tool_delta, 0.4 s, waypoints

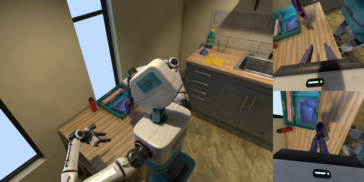R -114 841 983, -19 97 16, 77 25 -59, 9. L -269 927 688, 45 74 50, 68 8 -73, 49. Base. Camera 1132, -4 62 79, 100 7 0

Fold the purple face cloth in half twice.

R424520493496499500497 L524489521504524485496 B500500500
